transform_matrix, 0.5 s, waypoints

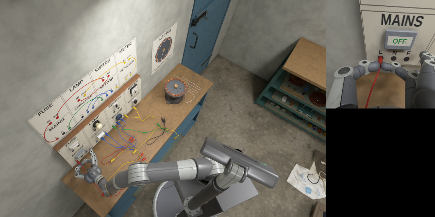R 460 684 942, 85 50 -18, 51 -86 0, 1, tips 0 -14 156, 30 109 169, 0 10 158, -30 108 169. Base. Camera -119 443 2381, 47 -26 -85, -38 -92 7
matrix: 0.151 0.512 0.846 0.460 0.088 -0.859 0.504 0.684 0.985 -0.002 -0.175 0.942; gripper: 0.001; thumb: 0.000 -0.014 0.156; index: 0.030 0.109 0.169; middle: 0.000 0.010 0.158; ring: -0.030 0.108 0.169
base: 0.000 0.000 0.000

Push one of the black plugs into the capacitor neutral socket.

matrix: 0.150 0.510 0.847 0.451 0.084 -0.860 0.503 0.680 0.985 -0.004 -0.172 0.943; gripper: 0.019; thumb: 0.000 -0.023 0.158; index: 0.030 0.125 0.157; middle: 0.000 0.020 0.160; ring: -0.030 0.124 0.157
base: 0.000 0.000 -0.001
